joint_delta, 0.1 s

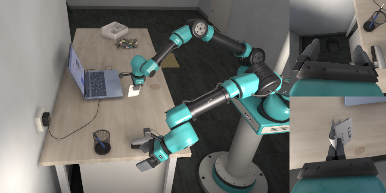R joints -11 61 71 -37 56 26, 787 -163 103, 5 -17 -98, 11 -98 17, 2. L joints 16 50 58 18 23 123, 860 492 210, 76 -14 -64, -27 -95 -12, 94. Camera 1002 1141 965, -17 -80 -57, -98 17 4

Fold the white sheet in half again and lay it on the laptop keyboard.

R524527435441535511503
